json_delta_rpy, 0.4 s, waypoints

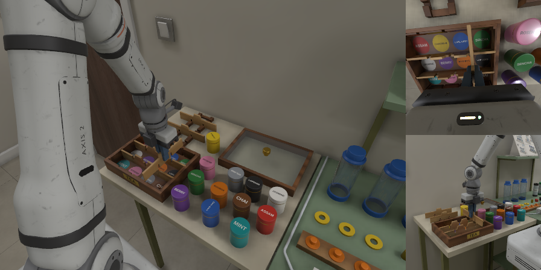R 419 201 82, 4 1 -100, 4 -100 0, 5. Base. Camera 53 -271 627, 60 50 -63, 61 -79 -5

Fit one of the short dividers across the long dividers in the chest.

{"arm": {"position": {"x": 0.9, "y": 0.8, "z": -2.5}, "rotation": {"roll": 0.1, "pitch": 0.2, "yaw": -1.0}, "grip": 0.00}, "base": {"forward": -0.1, "left": 0.1, "turn_left": 0.0}}
